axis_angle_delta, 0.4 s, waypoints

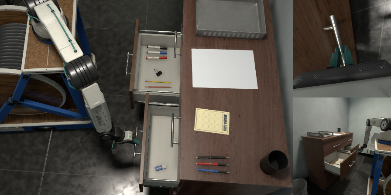R 629 -525 472, 64 -8 -76, -76 8 -65, 12. Camera 649 -1037 2155, 3 42 -91, 100 -5 1

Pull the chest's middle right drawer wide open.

position: -9.3 1.1 0.0; rotation: 0.89 0.45 0.02 0.5; gripper: 0.0
